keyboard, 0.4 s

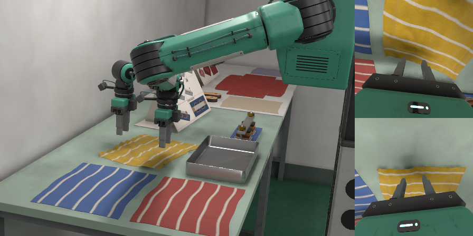R -159 547 1802, 0 100 -1, 31 1 95, 44. L -8 550 1697, 0 100 0, 29 0 96, 43. Base. Camera 614, 2 26 96, 100 -6 0

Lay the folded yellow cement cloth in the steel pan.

R> a5 f41 s21 q3 L> d6 f39 s2 q2
